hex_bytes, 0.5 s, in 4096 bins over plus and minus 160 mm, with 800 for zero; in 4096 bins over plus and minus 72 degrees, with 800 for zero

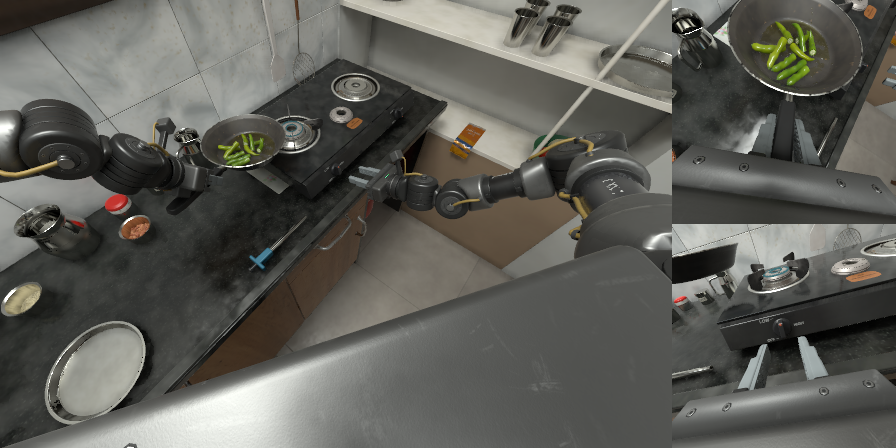R 67 593 543, -72 34 60, 64 0 77, 40. L -294 472 418, 18 80 57, 95 0 -30, 24. Base. Head -17 58. Camera 680, 0 85 53, 100 0 0

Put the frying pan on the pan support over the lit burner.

7F67FE80C8077FE7F4A31BC493EB387EE7F9810FFF800800800800800
